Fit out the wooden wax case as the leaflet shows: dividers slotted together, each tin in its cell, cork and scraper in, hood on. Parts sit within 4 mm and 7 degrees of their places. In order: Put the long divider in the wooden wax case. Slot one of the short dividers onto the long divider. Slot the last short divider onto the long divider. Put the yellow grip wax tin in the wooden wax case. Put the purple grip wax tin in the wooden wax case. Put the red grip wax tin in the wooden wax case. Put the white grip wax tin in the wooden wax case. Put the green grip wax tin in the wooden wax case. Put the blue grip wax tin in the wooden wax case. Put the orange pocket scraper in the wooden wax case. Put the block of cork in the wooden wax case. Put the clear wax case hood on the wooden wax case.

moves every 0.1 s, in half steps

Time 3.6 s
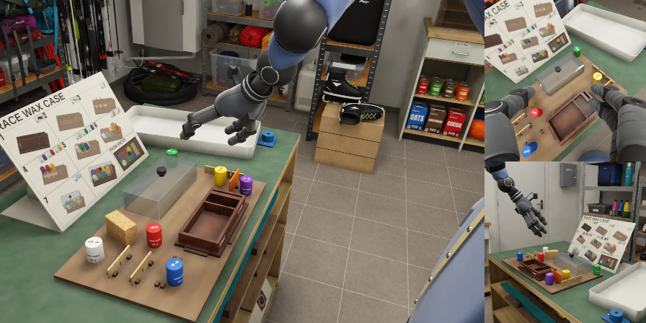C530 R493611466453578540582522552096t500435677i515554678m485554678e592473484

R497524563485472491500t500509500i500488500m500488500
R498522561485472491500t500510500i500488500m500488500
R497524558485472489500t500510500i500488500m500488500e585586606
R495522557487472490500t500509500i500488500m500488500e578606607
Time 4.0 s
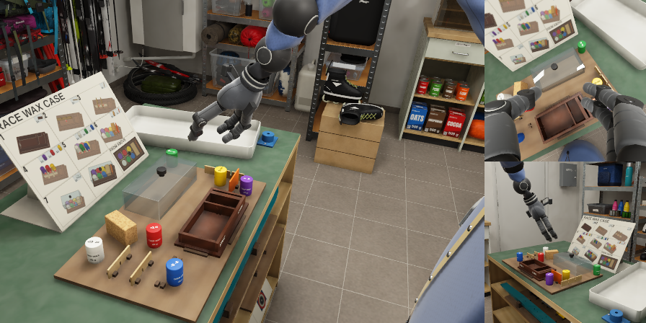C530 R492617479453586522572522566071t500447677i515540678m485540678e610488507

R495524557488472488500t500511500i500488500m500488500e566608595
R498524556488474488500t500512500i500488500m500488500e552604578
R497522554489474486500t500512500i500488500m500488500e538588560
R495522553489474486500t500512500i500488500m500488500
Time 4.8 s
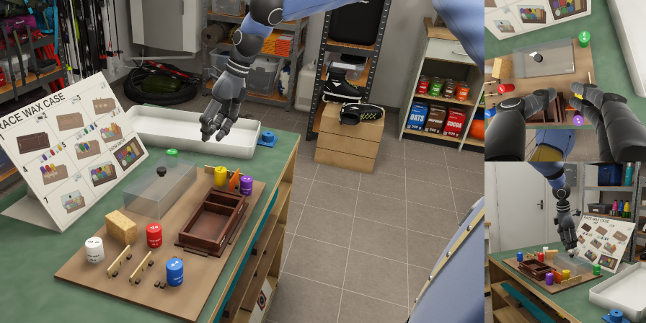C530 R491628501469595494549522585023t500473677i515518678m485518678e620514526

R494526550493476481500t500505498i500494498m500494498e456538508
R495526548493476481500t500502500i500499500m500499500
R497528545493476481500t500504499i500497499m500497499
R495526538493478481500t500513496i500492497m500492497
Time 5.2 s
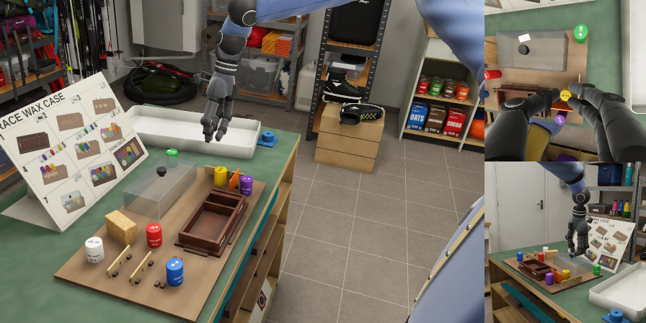C530 R490635513486597482534521592012t500481676i515515677m485515677e610518526

R495528529494484484500t500502500i500502500m500502500
R498518519498490490500
Rt500495503i500506502m500506502
hold
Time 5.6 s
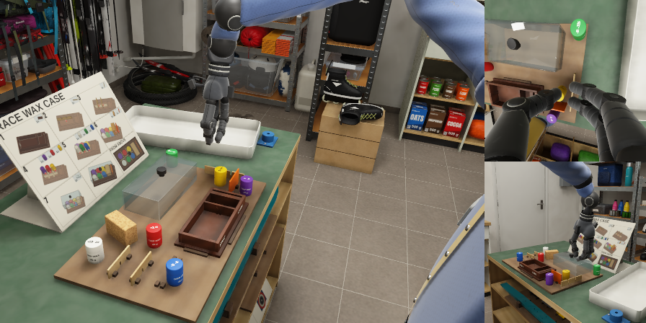C530 R490639516493598479529522593011t500482676i515516677m485516677e602519524

hold
hold
R499498497501500498500
R501508498
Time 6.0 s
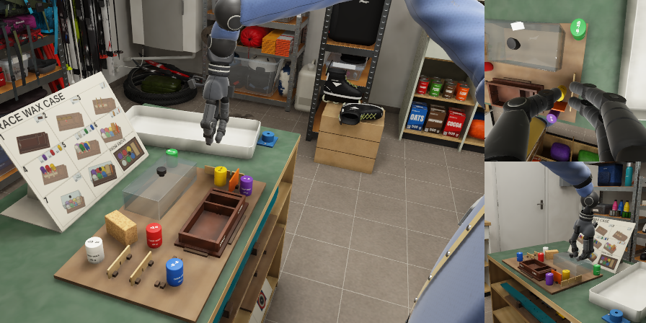C530 R490639516494598480529521593013t500482677i515517678m485517678e601519523

R507532499
R512558499500502500500
R515578501500504500500
R513578500500504500500
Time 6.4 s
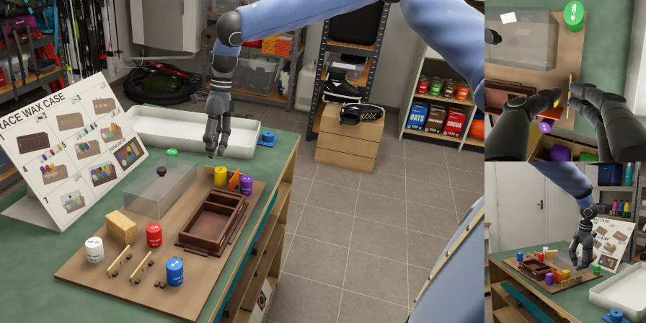C530 R492652517494598480531521593013t500482677i515517678m485517678e601525526

R510566498
R504548495e499552517
R504536495e500554518
R506526496
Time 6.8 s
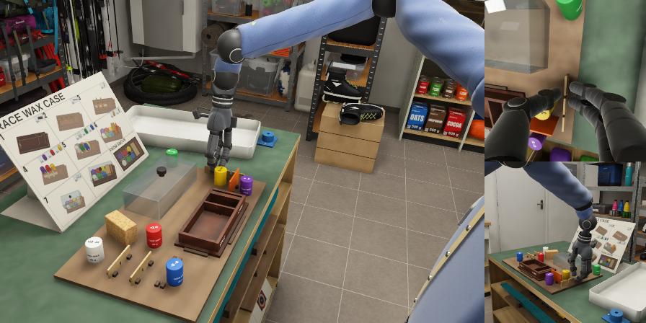C530 R493663516494598480531521593013t500482677i515517678m485517678e601535529

R504510497
hold
hold
hold
hold
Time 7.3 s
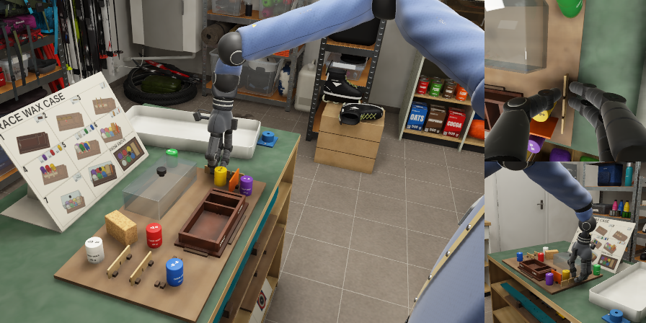C530 R494663516494598480532521593013t500482677i515517678m485517678e601536530

R502496496
R502494496
hold
hold
hold
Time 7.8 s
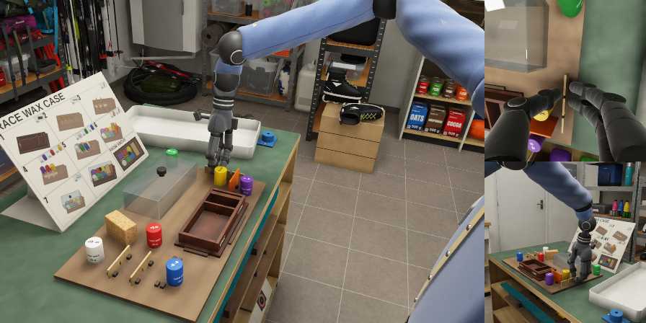C530 R494663516494598480532521593013t500482677i515517678m485517678e602536530

R500500500
R498500504
hold
R498498499
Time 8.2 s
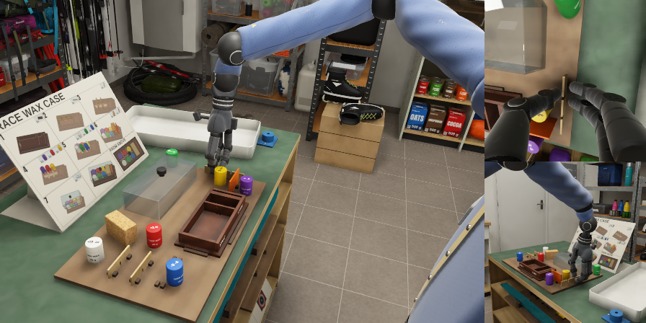C530 R493664517494598480531521593013t500482677i515517678m485517678e601536530

hold
hold
Rt500505499i500497500m500497500
Rt500506499i500496500m500496500
Rt500505500i500496500m500496500
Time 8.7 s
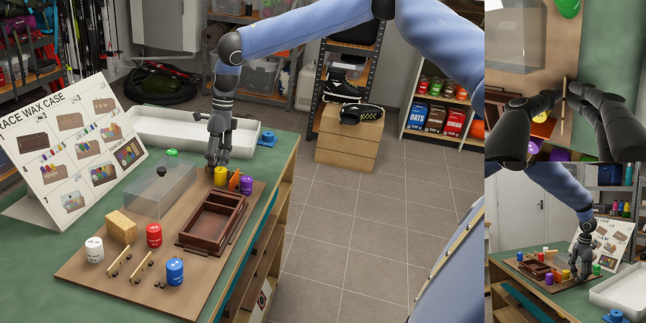C530 R493664517494598480531521593007t500485676i515515678m485515678e601536530

Rt500504500i500496500m500496500
Rt500504500i500496500m500496500
Rt500502500i500495500m500495500
Rt500503499i500498499m500498499
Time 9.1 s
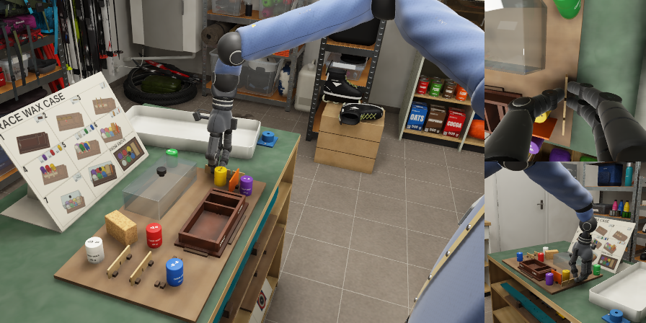C530 R493664517494598480531521593001t500488677i515512678m485512678e601536530

Rt500509496i500494497m500494497
Rt500516492i500490495m500490495
Rt500517491i500488494m500488494
R502492496t500516492i500487495m500487495
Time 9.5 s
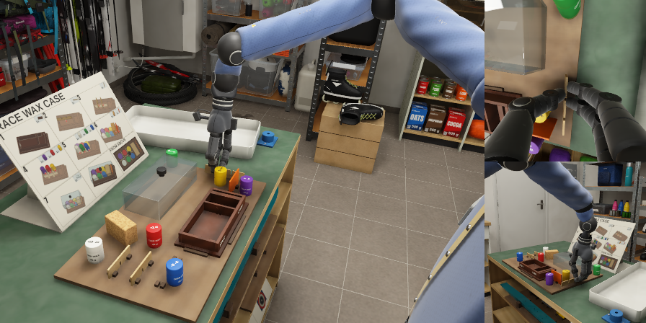C530 R493664517494598480532521593000t500490676i515511677m485511678e601536530

R502470496500502500500
R502442496
R500414491500504500500
R501398485501508498500
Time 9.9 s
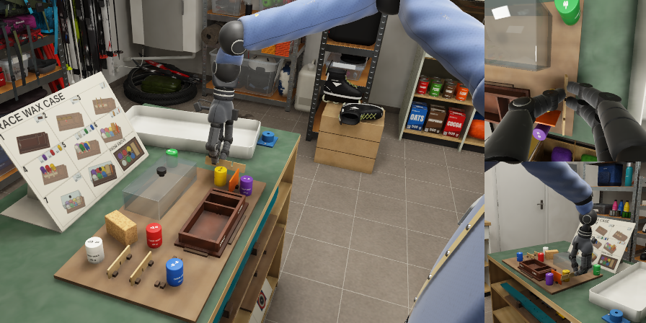C530 R494656517493598480533521592000t500490676i515511678m485511678e604531529

R500390476504514497500
R500394467504520497500
R501402456503528495500e508454484
R502414453503534493500e501458483
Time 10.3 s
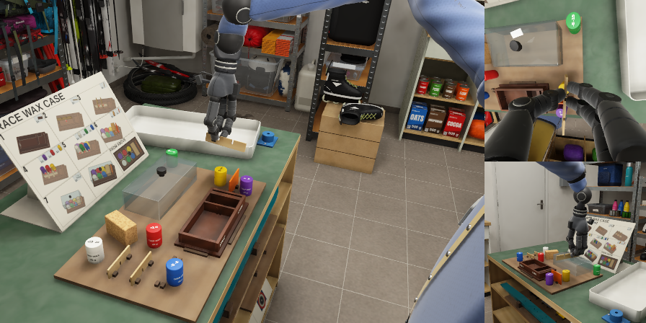C530 R494632511492598483547519586000t500490676i515511678m485511678e608521526

R501428447503536493500e497466483
R501442447503534493500
R503454446503534493500
R502460448503536495500
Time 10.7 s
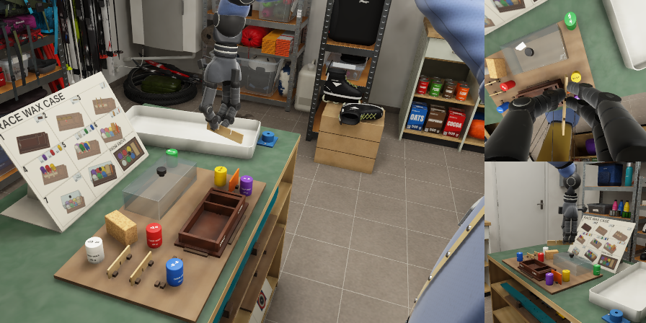C530 R494619501492599488568514572000t500490676i515511678m485511678e608514523

R502470448501536494500
R501478447502536492500
R501484447502536492500e474476479
R499488446502536492500e477464474
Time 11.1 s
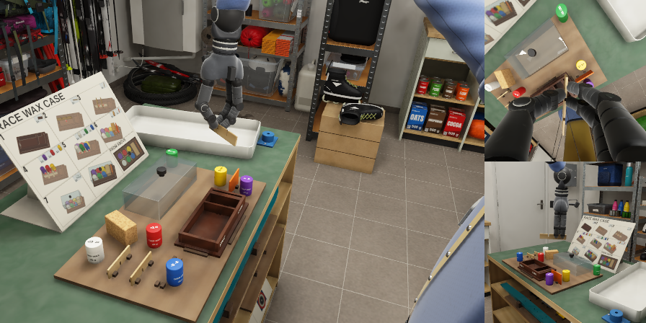C530 R494615490494599492585509551000t500490676i515511678m485511678e604510520

R501492447501536494500e477476478
R502498448499536493500e475496488
R503504451499536493500
R502510450499536493500
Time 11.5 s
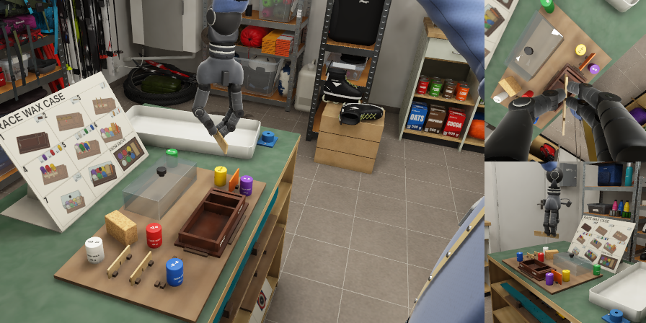C530 R494614480497600493596505527000t500490676i515511678m485511678e600507516

R501516447499534493500e470500488
R501520447497534492500e472488480
R502526448497536492500e471500486
R502538448496536494500e471524502
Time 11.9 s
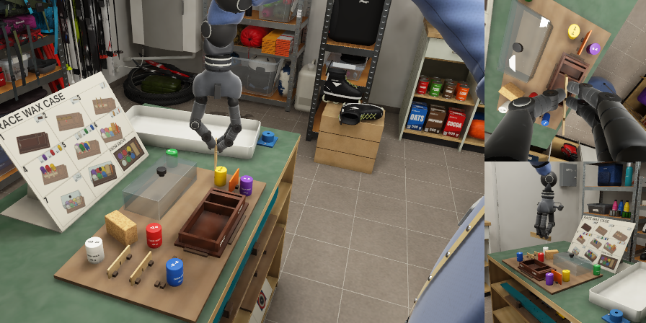C530 R495619469501600492600499501000t500490676i515511678m485511678e593506513

R502554450498536495500
R502568453496534494500
R501584456496530494500
R500592462497526496500
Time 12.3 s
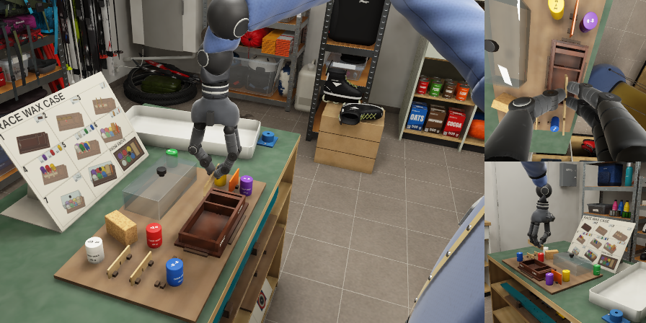C530 R495633460503599490597494477000t500490676i515511678m485511678e586515515

R501598474498518499500e469566514
R503590484498510499500e475556510
R502554492e487538509
hold
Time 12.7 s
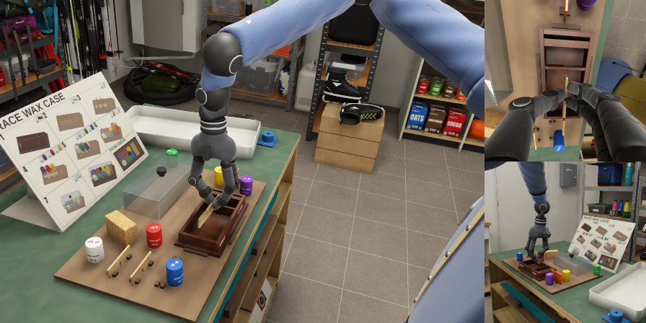C530 R495651456504599488594492468000t500490676i515511678m485511678e580526517

hold
R502496496
hold
R500504500
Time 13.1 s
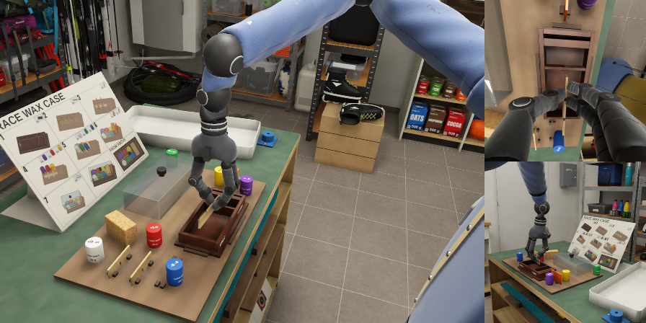C530 R495651456503599488595493468000t500490676i515511678m485511678e580526517

R502512501503498499500
R503516499
R501514498
R502508501
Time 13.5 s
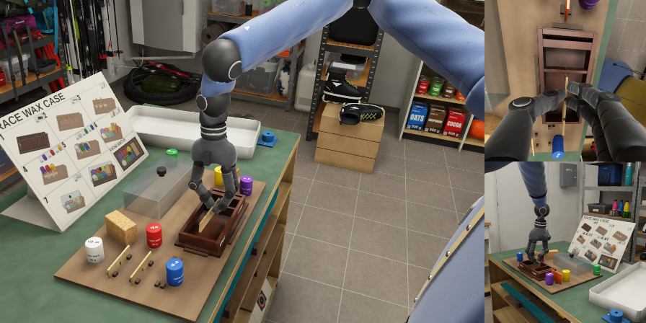C530 R495655457504599489595493469000t500490676i515511678m485511678e579528517

R503502504501500498500
R502502501503500499500t500515493i500487494m500487494
R501504498505500498500
R501504498505500498500
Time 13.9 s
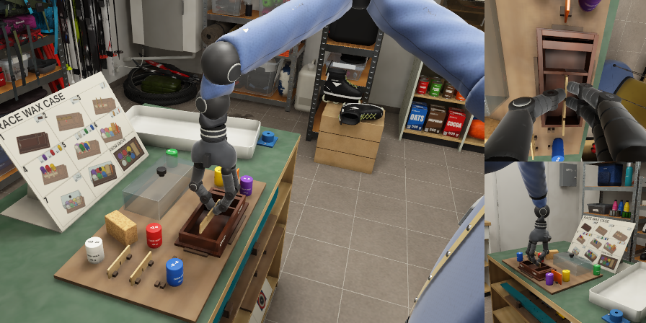C530 R496656458505599490595492469000t500490676i515511678m485511678e578528516

R499502497505500498500
hold
R501500498503500499500
hold
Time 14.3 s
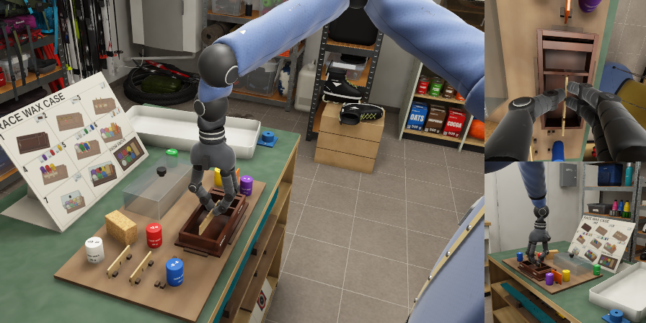C530 R495656458506600493595492469000t500490676i515511678m485511677e576528515

hold
R500506496504500500500
R501514494508500497500
R499518493508500497500
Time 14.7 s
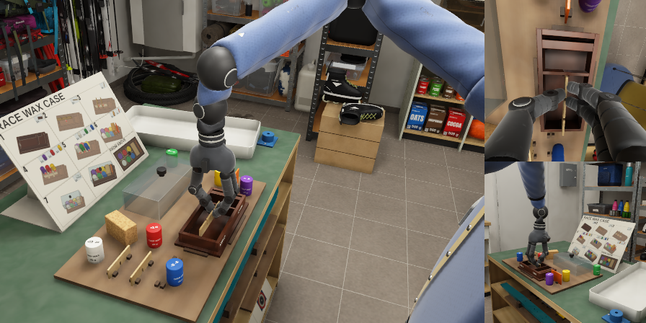C530 R495658457507600496595492468000t500490676i515511678m485511677e573528514

R499516493505500498500
R501514494
R502508496
R501502498
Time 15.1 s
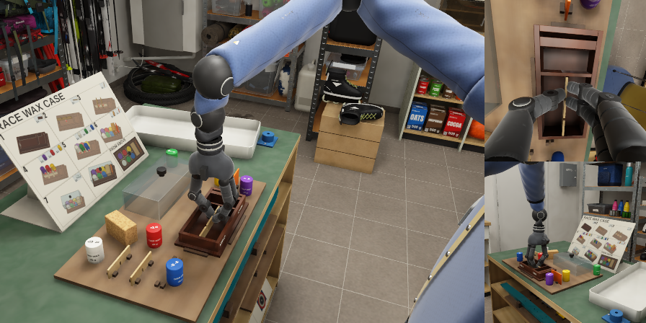C530 R495661457508600498594492468000t500490676i515511678m485511677e571529512

hold
hold
Rt500507497i500493497m500493497
R499496497t500499500i500499500m500499500
Rt500499500i500502500m500501500
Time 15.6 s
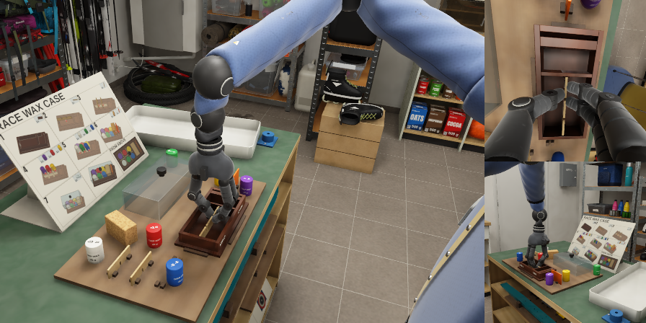C530 R495662457508600498595492468000t500489676i515511678m485511678e571529512

R502496496t500498500i500503500m500503500
R502496496t500497500i500504500m500504500
R501494498t500495500i500505500m500505500
R499478497503500504500t500495500
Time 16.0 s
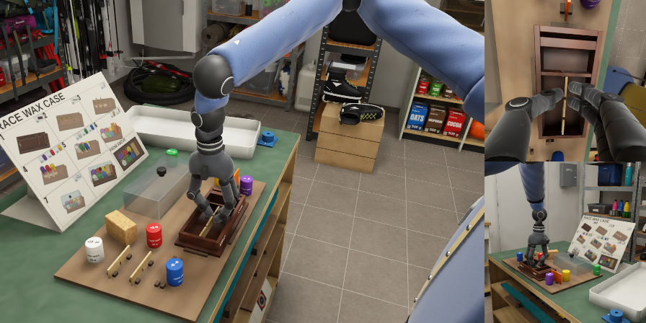C530 R495661457507600498595492468009t500484676i515516678m485516678e571529512

R499462493502500510500e522476504
R494458484504500520500t500498500
R487466476506500529500
R480472466507500537500
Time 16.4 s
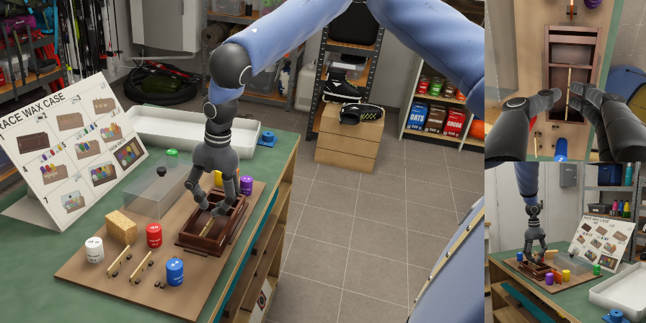C530 R494654454494600501595506468013t500481676i515517678m485517678e576524514

R471476458506500538500
R460478444507500537500
R451480430506500534500e471500482
R441484419506500529500e447498466
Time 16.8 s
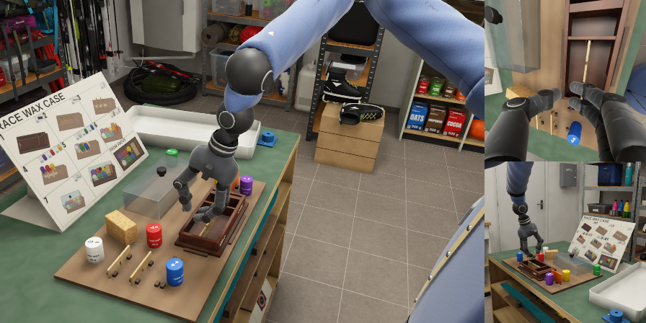C530 R483649442466594507589534469014t500481676i515518678m485517678e575523513

R435486414504500520500e431502454
R431490412501500507500e418500439
R428494413498500495500e412500428
R432500419496500480500
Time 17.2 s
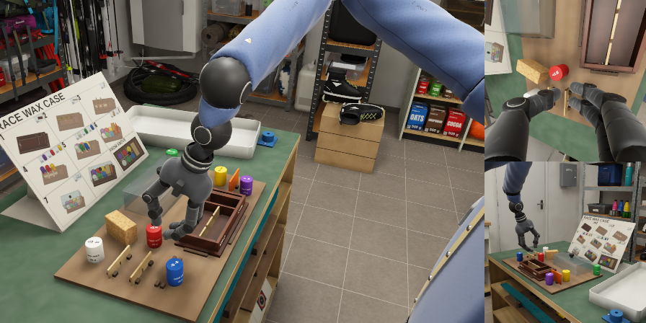C530 R470647426463593507588537469014t500481676i515518678m485517678e558522499

R439504427494500471500
R449504440494500466500
R460506454495500464500
R472510469496500467500
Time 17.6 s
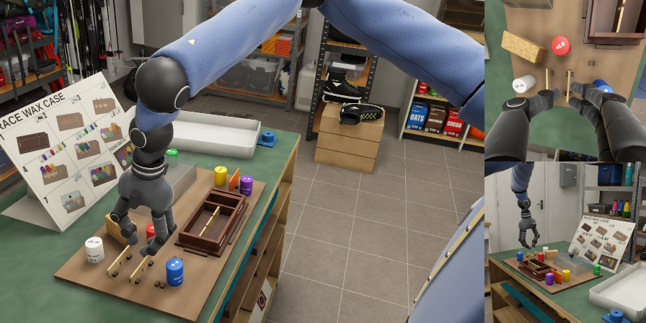C530 R459649413489599503594511468014t500481676i515518678m485517678e542525483

R482512478496500471500
R492508489497500483500
hold
hold
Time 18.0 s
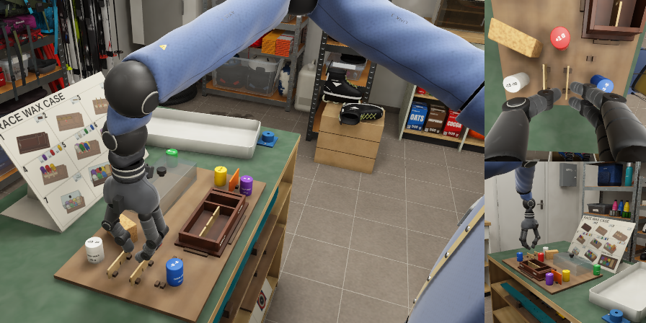C530 R457651411500600501595500468014t500481676i515518678m485517678e535527476

hold
R503526495e494516499
R505552494499500502500e488532501
R504556491
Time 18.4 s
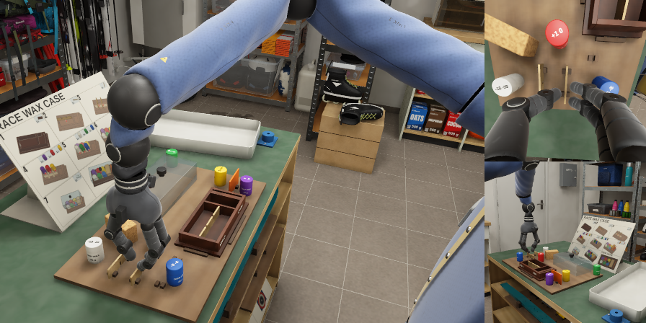C530 R458658411499600501595501468014t500481676i515518678m485517678e534530476

R499538493
R501520494
hold
hold
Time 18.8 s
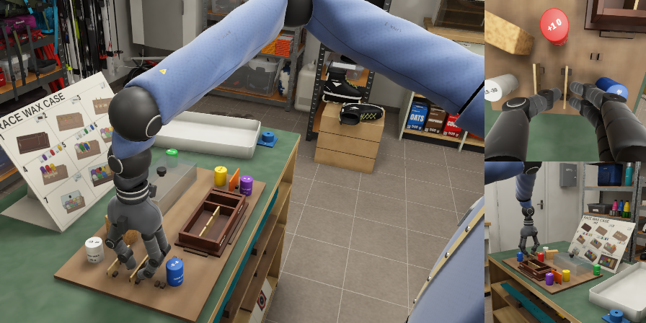C530 R458662410499600501595501468014t500481676i515518678m485517678e533534477

hold
R500500500t500504500i500496500m500496500
R499500502501502498500i500495500m500495500
Rt500504500
Rt500504500i500495500m500495500
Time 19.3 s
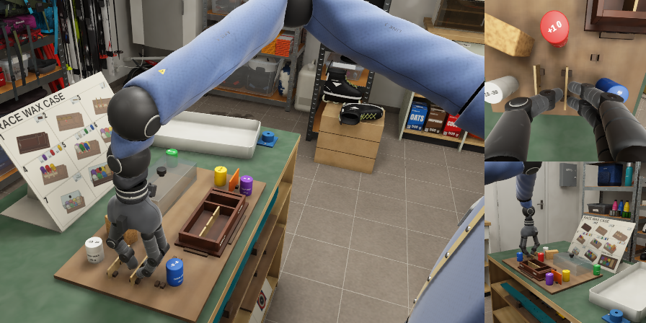C530 R458662411500600501594501467006t500485676i515514678m485513678e533534476

Rt500504500i500495500m500495500
Rt500504500i500495500m500495500
Rt500501500i500499500m500499500
R501494498t500506497i500496498m500496498
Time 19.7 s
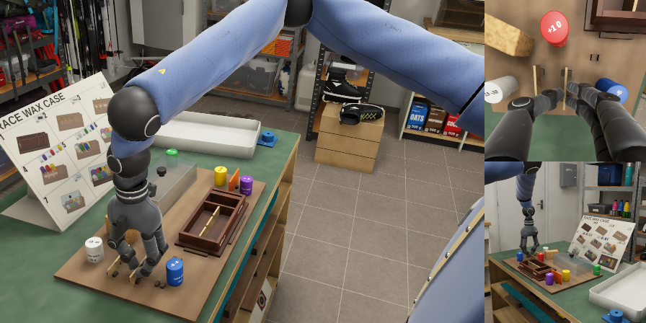C530 R458662411500600501594501467001t500487677i515511679m485511679e533534476

R503476499500498500500t500511495i500492496m500492496
R505454503500496500500t500514493i500489495m500489495
R515440511502484501500
R524440525503472499500t500514494m500489495
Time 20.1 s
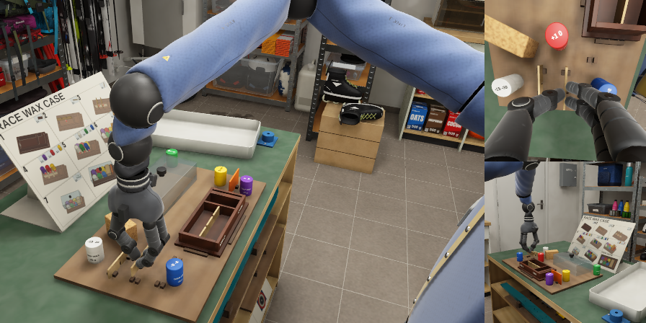C530 R459656412499600501595501470000t500488676i515510678m485510678e536528478

R531452532503466499500t500513494
R531466532503464499500
R531476532504464497500e530466516
R531478532504464497500e529466514
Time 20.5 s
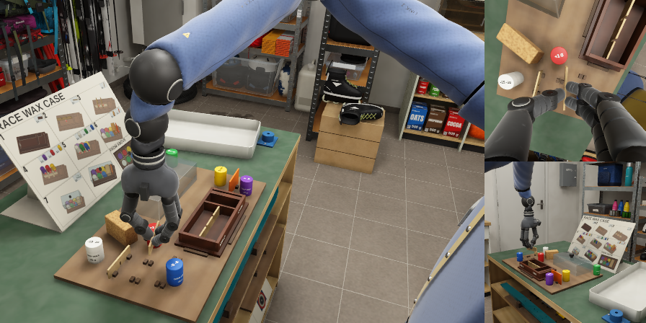C530 R466647419499600503600501498000t500489676i515510678m485510678e543519482

R532484531503464499500e531472519
R531486532503462499500
R533488533503464499500
R533490533503464499500
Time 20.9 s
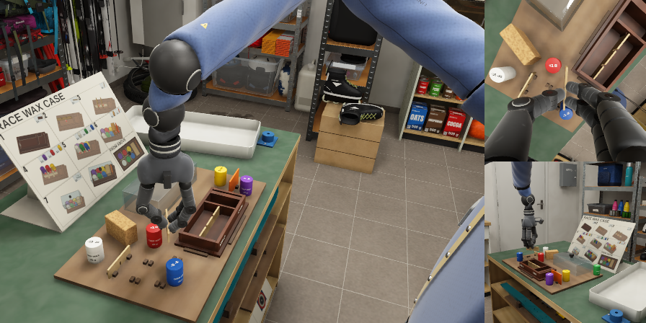C530 R472644427499600504597500524000t500489676i515510678m485510678e550513486

R532492531503464499500
R532494531503464499500
R531494532503464499500
R533496533503464499500
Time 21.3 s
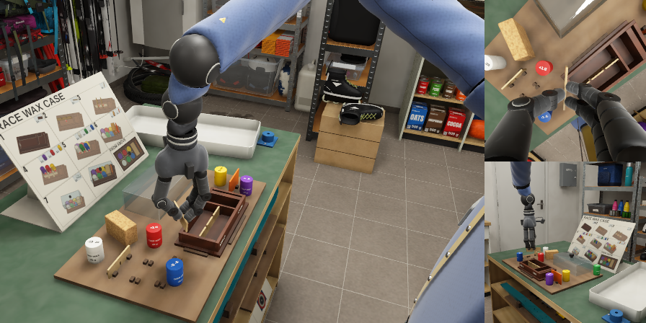C530 R478643433497600505589500546000t500489676i515510678m485510678e557509491

R531496532503464499500e534484521
R532498531502464501500e536484522
R531500532504464502500
R532502531504464502500
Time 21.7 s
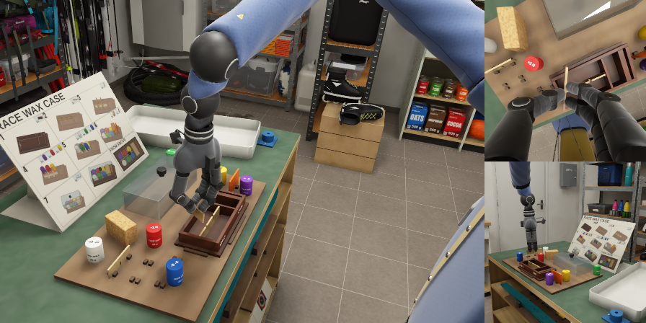C530 R485643440496600506573499568000t500489676i515510678m485510678e565506495

R533504533502464501500
R533504533502464501500
R533508533502464501500
R530514530502464501500
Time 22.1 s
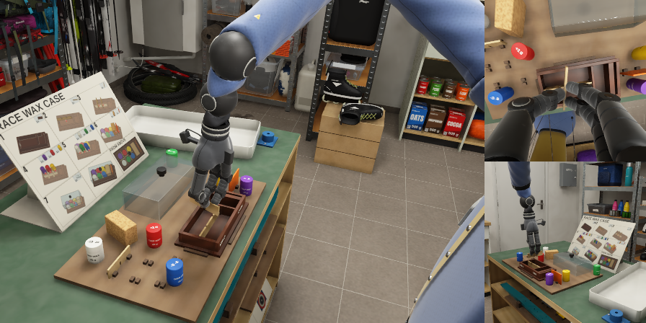C530 R492645448493600506553499585000t500489676i515510678m485510678e574505501

R527524526502468501500
R523530522502476501500e520514523
R514520513502486501500
hold
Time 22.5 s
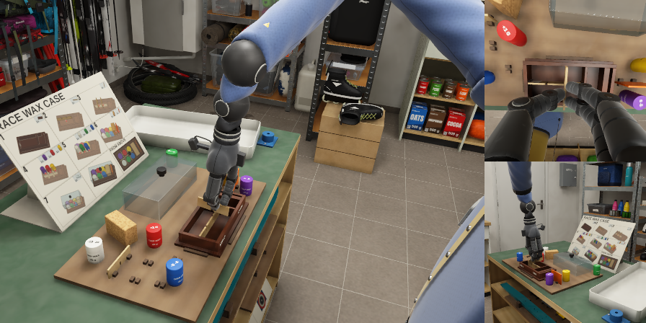C530 R497650454491599505533498594000t500489676i515510678m485510678e578507505

hold
R500498496500500500500
hold
R499504497503498499500
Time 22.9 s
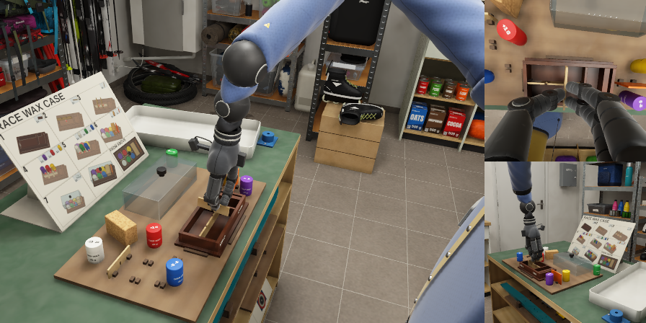C530 R497651454491599505533498594000t500489676i515510678m485510678e578507505

R500510496504498500500
R500512496504498500500
R502512496
R504506497
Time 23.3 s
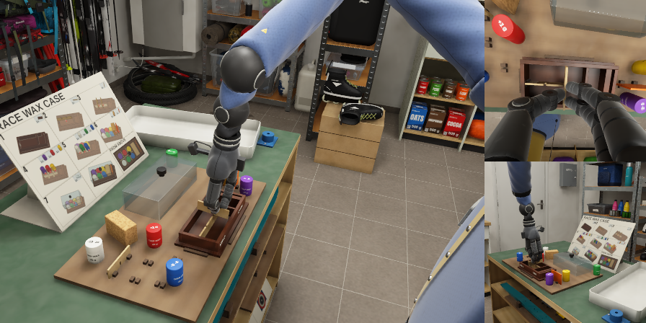C530 R497653454491599508531496595000t500489676i515510678m485510678e575508504

R506502496
R504500495501500498500
R500502496500500496500
R499504497498500495500
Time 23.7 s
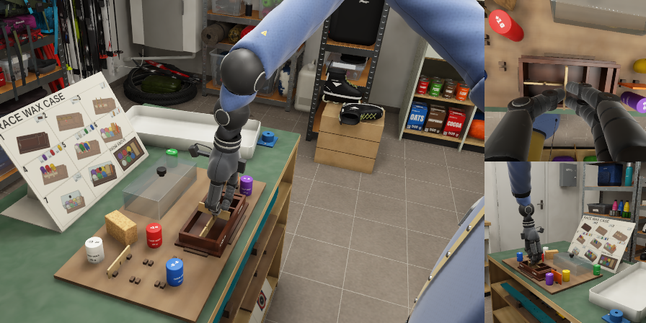C530 R498654453492599508531495595000t500489676i515510678m485510678e574508504

R498504499496500494500
R498506499497500492500
R496508498498500490500
R495508496498500490500
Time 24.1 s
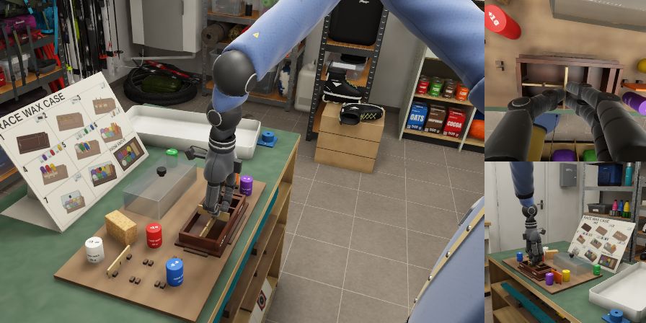C530 R497656454498600505531496595000t500489676i515510678m485510678e572510503

R495506496
R498504499499500497500
R501502503i500489495
R503500499
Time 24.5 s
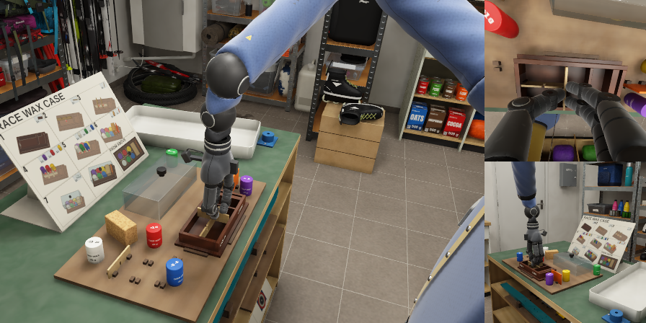C530 R497657454501600504531496595000t500489676i515510678m485510678e570511503

R500502496
hold
hold
hold
